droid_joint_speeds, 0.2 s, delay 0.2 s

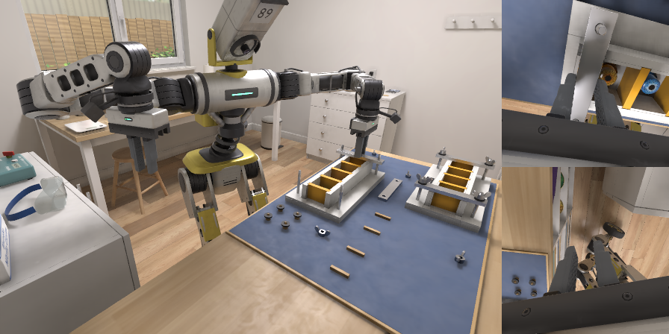R joints 121 81 -98 119 -74 108 92, 330 -350 201, 0 0 -100, -78 -62 0, 22. L joints 101 85 -98 127 -87 92 60, 323 340 91, 0 0 -100, 31 -95 0, 25. Torso joints 370. Base. Camera 904 -432 452, -78 46 -42, 50 86 1

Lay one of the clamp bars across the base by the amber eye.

[0.00, 0.00, 0.00, 0.00, 0.00, 0.00, 0.00, 0.80, 0.00, 0.00, 0.00, 0.00, 0.00, 0.00, 0.00, 0.67, 0.000, 0.000, 0.000, 0.00]
